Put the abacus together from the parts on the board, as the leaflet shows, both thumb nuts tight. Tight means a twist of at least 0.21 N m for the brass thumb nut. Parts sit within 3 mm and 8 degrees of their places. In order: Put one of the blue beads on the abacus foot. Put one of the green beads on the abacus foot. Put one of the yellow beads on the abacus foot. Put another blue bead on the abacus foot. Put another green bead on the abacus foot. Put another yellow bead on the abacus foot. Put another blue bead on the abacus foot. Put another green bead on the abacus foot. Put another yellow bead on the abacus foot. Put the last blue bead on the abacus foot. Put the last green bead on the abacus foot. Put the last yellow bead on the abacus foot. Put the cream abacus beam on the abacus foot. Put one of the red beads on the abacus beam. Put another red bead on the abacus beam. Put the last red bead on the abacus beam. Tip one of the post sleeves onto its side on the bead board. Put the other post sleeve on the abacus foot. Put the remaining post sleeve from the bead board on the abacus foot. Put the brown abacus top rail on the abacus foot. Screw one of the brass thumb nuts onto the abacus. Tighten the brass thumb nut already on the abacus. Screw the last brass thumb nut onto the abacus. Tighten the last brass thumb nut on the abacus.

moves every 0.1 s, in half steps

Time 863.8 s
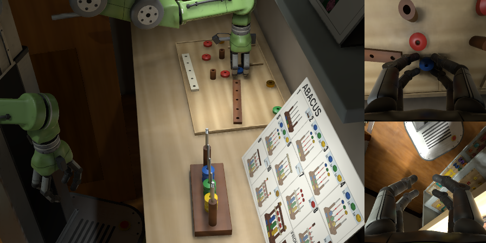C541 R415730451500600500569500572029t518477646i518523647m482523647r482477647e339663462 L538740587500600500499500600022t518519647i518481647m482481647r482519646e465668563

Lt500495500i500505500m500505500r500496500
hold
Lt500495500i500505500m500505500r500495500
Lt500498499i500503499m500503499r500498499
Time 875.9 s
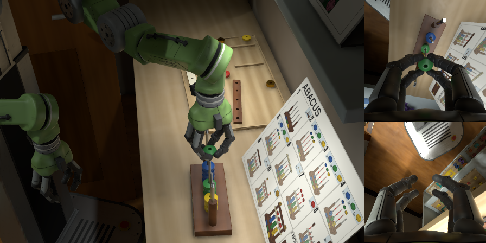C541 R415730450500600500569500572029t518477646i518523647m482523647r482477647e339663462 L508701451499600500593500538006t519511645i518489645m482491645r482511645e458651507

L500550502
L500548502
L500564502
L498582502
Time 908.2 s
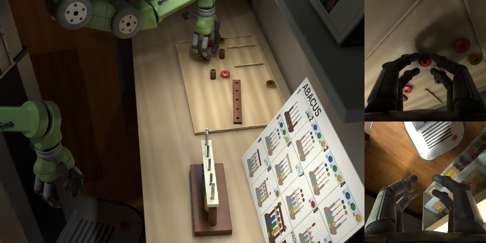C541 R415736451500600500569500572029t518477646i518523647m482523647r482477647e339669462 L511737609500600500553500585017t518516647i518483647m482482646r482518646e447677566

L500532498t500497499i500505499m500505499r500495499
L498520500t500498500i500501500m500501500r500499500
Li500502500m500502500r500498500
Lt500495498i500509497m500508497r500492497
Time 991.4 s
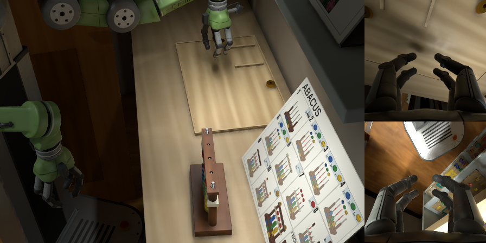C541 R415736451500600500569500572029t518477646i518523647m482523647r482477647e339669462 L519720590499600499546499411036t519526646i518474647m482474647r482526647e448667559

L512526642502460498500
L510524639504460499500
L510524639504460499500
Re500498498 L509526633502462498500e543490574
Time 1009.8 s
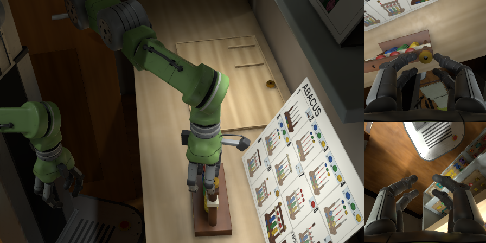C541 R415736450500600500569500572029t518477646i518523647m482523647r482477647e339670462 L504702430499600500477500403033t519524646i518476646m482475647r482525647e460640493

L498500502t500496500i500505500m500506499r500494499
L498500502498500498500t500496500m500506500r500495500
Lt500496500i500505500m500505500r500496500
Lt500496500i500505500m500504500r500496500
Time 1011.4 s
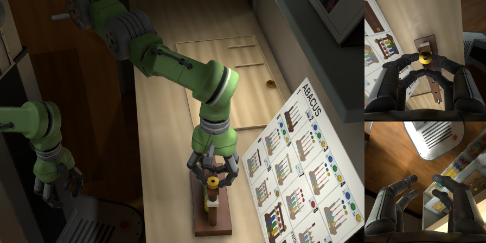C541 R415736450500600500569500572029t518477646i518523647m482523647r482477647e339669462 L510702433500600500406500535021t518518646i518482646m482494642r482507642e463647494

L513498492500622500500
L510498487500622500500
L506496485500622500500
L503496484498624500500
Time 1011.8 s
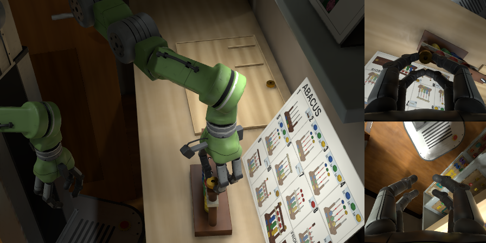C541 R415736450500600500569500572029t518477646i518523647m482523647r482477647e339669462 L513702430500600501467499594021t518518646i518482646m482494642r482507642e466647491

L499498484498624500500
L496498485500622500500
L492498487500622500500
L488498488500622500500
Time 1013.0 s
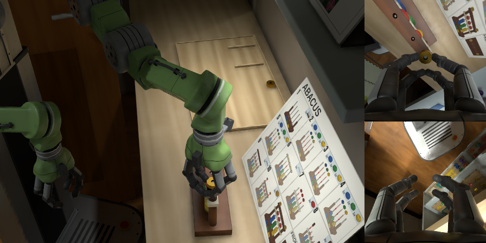C541 R415736450500600500569500572029t518477646i518523647m482523647r482477647e339669462 L506702426500600500574500433021t519518646i518482646m482494642r482507642e462653488

L489498518500622500500
L493498519500620500500
L495498517500604500500
L498498514500580500500
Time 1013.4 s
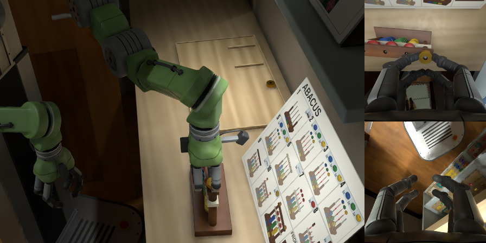C541 R415736450500600500569500572029t518477646i518523647m482523647r482477647e339669462 L504702429500600500501500400021t519518646i518482646m482494642r482507642e461657491

L498498510500546500500
hold
Li499517493
Li499517493
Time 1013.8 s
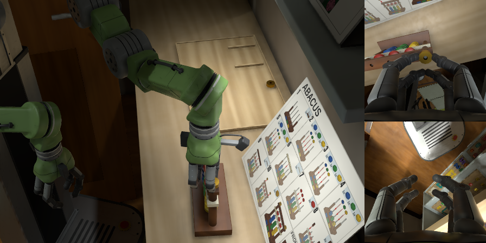C541 R415736450500600500569500572029t518477646i518523647m482523647r482477647e339669462 L504702430500600500481500402021t519518646i518482646m482494642r482507642e461658491

Li499517493
Li499517494
Lt500494498i499509497m500502499r500498499
L500496502t500499500i500501500m500501500r500499500
Lt500501500i500499500m500499500r500501500
Lt500502500i500499500m500498500r500502500
L498496500500486500500t500502500i500498500m500498500r500502500
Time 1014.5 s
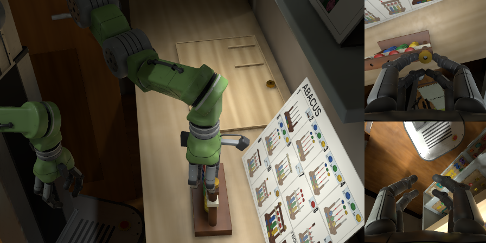C541 R415736450500600500569500572029t518477646i518523647m482523647r482477647e339669462 L504702430500600500481500402025t519520647i518480647m482493643r482508643e461658491

Re502500500 L499494496500458500500t500503500i500498500m500497500r500503500e501498492
L500494490500424500500t500504500i500496500m500488502r500510502
L500494486500398500500t500502500m500487503r500512503
L504496486500384500500t500501500m500488503r500511503
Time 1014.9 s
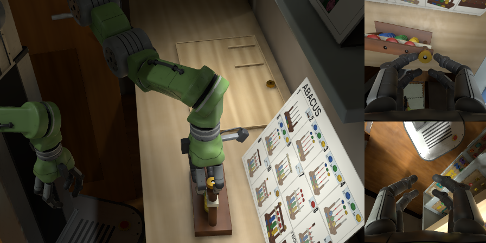C541 R415736450500600500569500572029t518477646i518523647m482523647r482477647e339669462 L504702427500600500529500404032t519524647i518476647m482484644r482516644e462656489

L508496487500378498500m500493502r500507502
L512498490500378498500m500496501r500504501
L513498492498378500500r500503501
L515496496498378500500
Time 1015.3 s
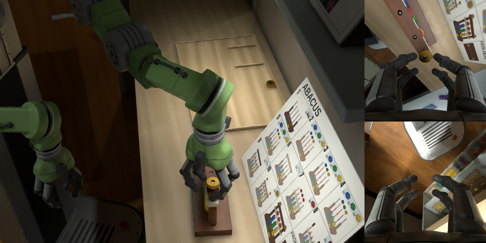C541 R415736450500600500569500572029t518477646i518523647m482523647r482477647e339669462 L507701425500600500592500461033t519524647i518475647m482477646r482523646e463650487

L516498501500378500500m500499500
L518498503500378500500
L517498509500378498500e510490504
L514498512500378498500e507498507
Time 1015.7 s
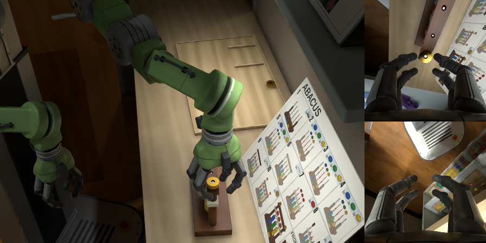C541 R415736450500600500569500572029t518477646i518523647m482523647r482477647e339669462 L511701425500600501589500546033t519524647i518475647m482476646r482524647e466646487

L512498514498378498500e505504505
L509498518498378500500
L507500521500378500500
L503498521500378500500
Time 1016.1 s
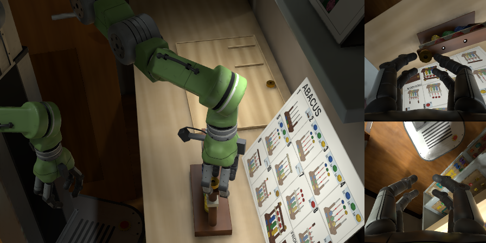C541 R415736450500600500569500572029t518477646i518523647m482523647r482477647e339669462 L513701428500600500521500598033t519524647i518475647m482476646r482524647e466647489

L497498520500378500500
L493498521500376500500
L489498518500376500500
L485498516500378500500e490506513
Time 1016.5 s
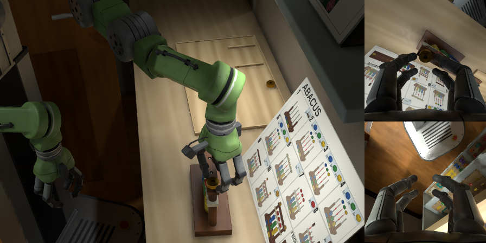C541 R415736450500600500569500572029t518477646i518523647m482523647r482477647e339669462 L512701431500600500438500578033t519524647i518475647m482476646r482524647e465647492

Re500502500 L484498514500378500500e488504512
L482498509500378500500
L481500507500378500500
L479500503500378500500
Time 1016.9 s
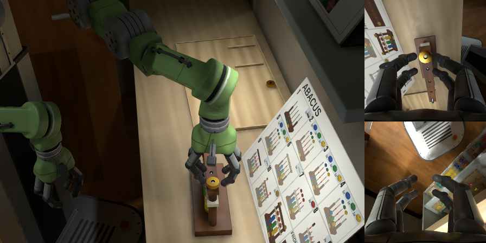C541 R415736450500600500569500572029t518477646i518523647m482523647r482477647e339669462 L509701433500600500400500503033t519524647i518475647m482476646r482524647e462646494

L480498499500378500500
L483498493500378500500
L485500492500378500500e493486493
L487500490500388498500
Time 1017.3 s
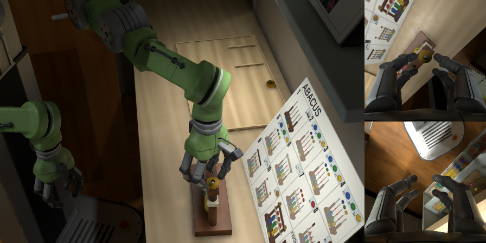C541 R415736450500600500569500572029t518477646i518523647m482523647r482477647e339669462 L505701432500600500434500425033t519524647i518475647m482476646r482524647e460642494

L491502491500406498500
L495500493500436500500
L496500499500470500500
hold
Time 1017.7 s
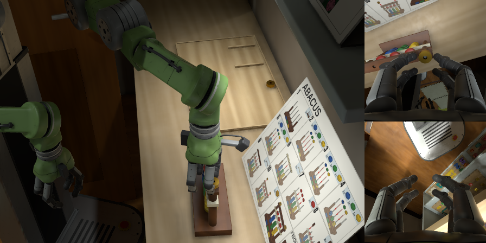C541 R415736450500600500569500572029t518477646i518523647m482523647r482477647e339669462 L504702430500600501477501403033t519524647i518475647m482476646r482524647e460640493

hold
L500498502
L500500502498500500500t500495500i500506500m500504500r500495500
hold
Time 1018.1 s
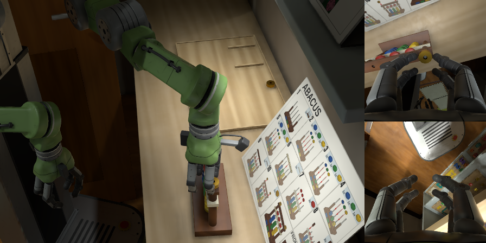C541 R415736450500600500569500572029t518477646i518523647m482523647r482477647e339669462 L504702430500600500477500403028t519522647i518478647m482477646r482522647e460640493

L500500502t500495500i500506500m500504500r500495500
Lt500496500i500505500m500504501r500495500
Lt499500500i500501499m500504500
Lt500497499i500506498m500502499r500497499
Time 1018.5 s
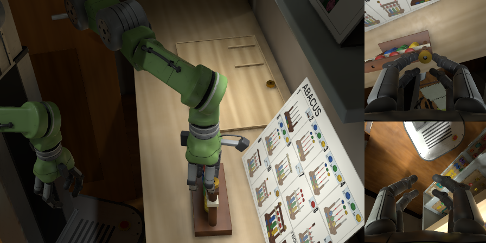C541 R415736450500600500569500572029t518477646i518523647m482523647r482477647e339669462 L504702430500600500477500403024t518520647i518480647m482482647r482517647e460640493

L499500504500516500500t500493498i500512496m500508497r500492497
L501498508498544500500t500488496i500518494m500513495r500486494
Re500498500 L504498513498576500500t500488495i500519493m500513495r500487494e503524509
L510498516500602500500t500487495i500520492m500509496r500490496e505526507
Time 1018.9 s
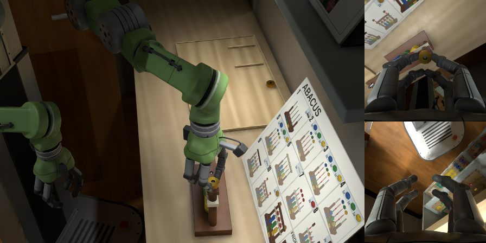C541 R415736450500600500569500572029t518477646i518523647m482523647r482477647e339669462 L505702431500600499442500418021t518518646i518481647m482493642r482506642e460643494

Re500502500 L512498514500618500500m500505498r500495498e508524503
Re500498500 L514498512500622500500e510520502
L517498509500622500500i500519493
L517498505500622498500
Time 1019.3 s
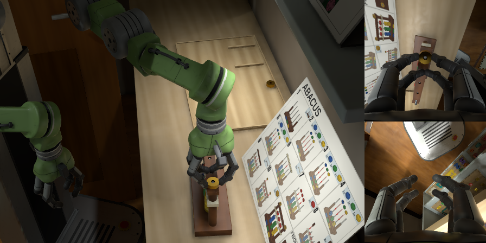C541 R415736450500600500569500572029t518477646i518523647m482523647r482477647e339669462 L508702433500600500400500491021t518518647i518481647m482493642r482505642e462647495

L518498501500624498500
L517498497500624500500
L515498492500622500500t500488496m500503499r500497499
L514498488498622500500
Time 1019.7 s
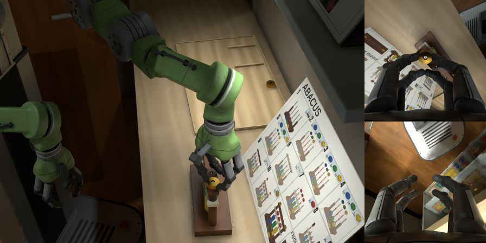C541 R415736450500600500569500572029t518477646i518523647m482523647r482477647e339669462 L512702432500600500430500572021t518518647i518482647m482493643r482506642e464648493

Re500498500 L510498485498622500500i500517494e510506485
L506498485498622498500i500516494m500502499r500498499
L501498484500622498500t500489496i500514495m500501500r500499500
L497498483500622500500i500513495
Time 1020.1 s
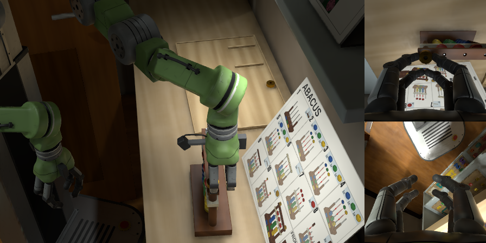C541 R415736450500600500569500572029t518477646i518523647m482523647r482477647e339669462 L513702428500600500510500599021t519519647i518482647m482492643r482506642e466648490

L495498483500624500500t500490496i500513496m500499500r500500501
L490498486498624500500i500512496r500501500
L486498488498622500500m500499500r500501500
L483498491498622500500t500491497
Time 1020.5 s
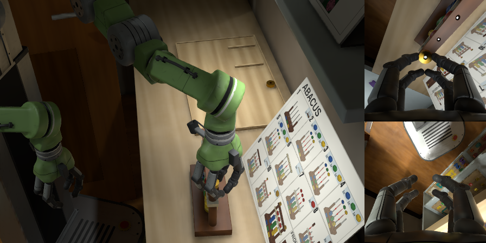C541 R415736450500600500569500572029t518477646i518523647m482523647r482477647e339669462 L511702425500600500583500555021t519518647i518481647m482491643r482507643e466647487

L483498495498622498500t500489496i500514495m500502499r500498499
L480498499500622498500t500488496i500516494m500504499r500496499
L479500503500622500500
L481500505500622500500
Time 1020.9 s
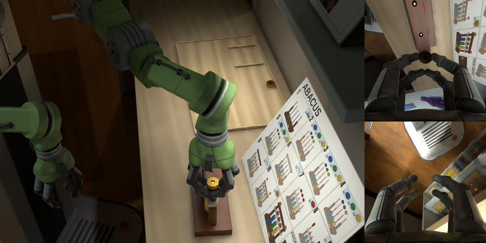C541 R415736450500600500569500572029t518477646i518523647m482523647r482477647e339669462 L507702424500600499596500471021t519518647i518481647m482492643r482506643e464650487

L482498509500622500500t499489496i500515495m500501499r500499499
L484498514500622500500t499491497i500514496m500499500r500501500
L487500516500622500500t500492497i500512496m500498500r500502500
L491500519500624500500t500493497i500512496m500498501r500502501
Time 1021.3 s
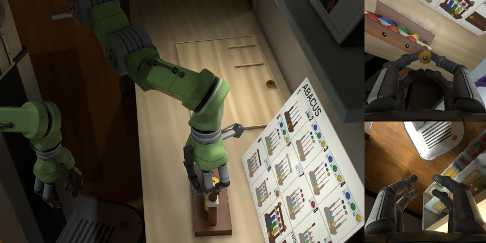C541 R415736450500600500569500572029t518477646i518523647m482523647r482477647e339669462 L505702427500600500539500408021t519518647i518480647m482491643r482507643e462655489

L493498519500612500500
L497498518500594500500t500492497i500514495m500501500r500499500
L500500512500564500500t500489496i500516494m500504498r500496498
L499500506500530500500i500517494m500505498
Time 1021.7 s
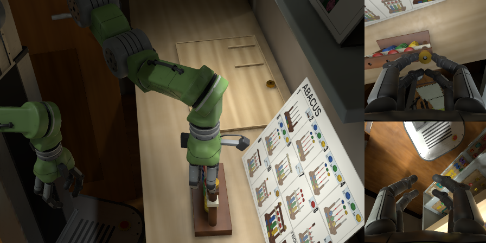C541 R415736450500600500569500572029t518477646i518523647m482523647r482477647e339669462 L504703429500600500481500402021t519518646i518481647m482492643r482506643e461658491

L499498504m500503499
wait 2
Lt500495499i500508498m500501500r500499500
L500496502t500501500i500501500m500500499r500499500
Li500499500m500499500r500501500
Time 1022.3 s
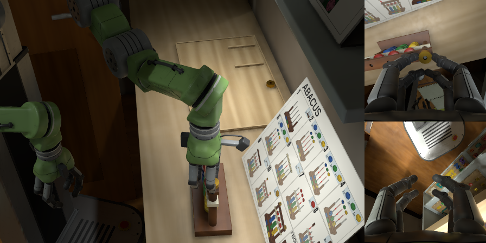C541 R415736450500600500569500572029t518477646i518523647m482523647r482477647e339669462 L504702430500600500481500402023t519519647i518480647m482492643r482506643e461658491

L498498502498496500500t500501500i500499500m500498500r500502500
L498496498500472500500t500502499i500498499m500498500r500503500
L499496494500440500500t500503499i500498499m500497500r500503500e501494494
L500494488500410500500t500505500i500495500m500490502r500512502
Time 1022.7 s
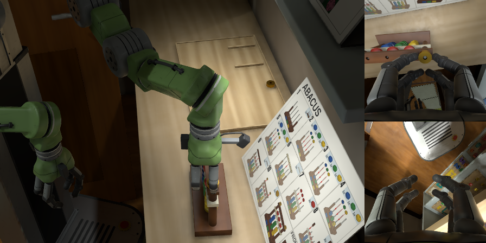C541 R415736450500600500569500572029t518477646i518523647m482523647r482477647e339669462 L504702429500600500501500400027t519521646i518478647m482490643r482509643e462657490

L500496486500390500500t500503500i500497500m500488503r500513503
L506494487500380500500m500489503r500512503
L510498489500378500500r500507502
Re500498500 L513498492500378500500m500496501r500504501e509482491
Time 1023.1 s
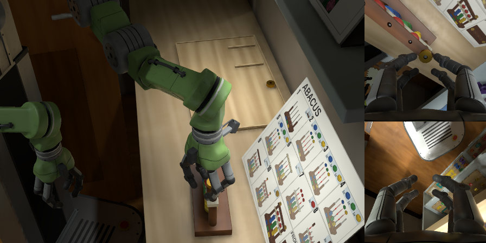C541 R415736450500600500569500572029t518477646i518523647m482523647r482477647e339669462 L506702425500600500575500433033t519524646i518475647m482478646r482522646e463652488

L515496492498378498500
L517498497498378498500
L518498503500378500500r500501500
L517498507500378500500
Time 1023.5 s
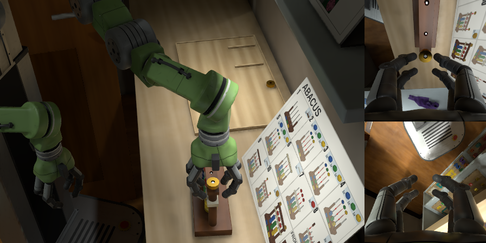C541 R415736450500600500569500572029t518477646i518523647m482523647r482477647e339669462 L509702424500600500599500515033t519524646i518475647m482476646r482524646e465648487

L517498511500378500500
L512498514498378500500
L509498518498378500500
L507500519500378500500e502504512
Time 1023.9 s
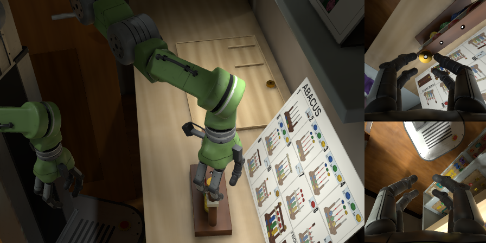C541 R415736450500600500569500572029t518477646i518523647m482523647r482477647e339669462 L512702426500600500552500585033t519524646i518475647m482476646r482524646e466647488

L505498519500378500500e502506511
L501498520500378500500
L497498522500376500500
L491500521500378502500
